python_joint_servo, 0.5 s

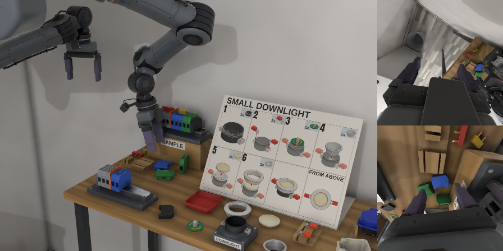R joints 48 54 -89 99 -69 -37 -134, 341 -343 88, -1 -21 -98, 100 -6 0, 70. L joints 24 -11 -40 88 19 -114 24, 460 -54 268, 0 0 -100, 0 -100 0, 94. Torso joints 612. Base. Camera -1054 -744 707, 91 19 -36, 20 -98 0
right.servo_j([0.838, 0.936, -1.552, 1.729, -1.201, -0.650, -2.341])
right.gripper.move(0.070)
left.servo_j([0.421, -0.192, -0.706, 1.529, 0.332, -1.991, 0.412])
left.gripper.move(0.094)
torso.move(0.612)
base.move(0.000, 0.000, 0.000)

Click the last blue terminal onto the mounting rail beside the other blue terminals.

right.servo_j([0.780, 0.869, -1.587, 1.579, -1.052, -0.653, -2.459])
